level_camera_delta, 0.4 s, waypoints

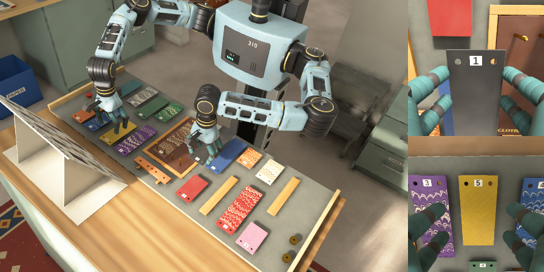R -270 778 811, 0 100 0, -78 0 62, 63, tips 19 -40 131, 19 40 131, -19 40 131, -19 -40 131. L 49 779 691, 1 100 0, -78 1 62, 53, tips 19 34 131, 19 -35 131, -19 -35 131, -19 35 131. Base. Camera 862, 5 71 70, 100 -6 0

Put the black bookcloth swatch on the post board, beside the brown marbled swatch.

R500500500500500500501t500500500i500500500m500500500r500500500 L445507539500500501485t500492499i500513498m500513498r500487498 B500500500
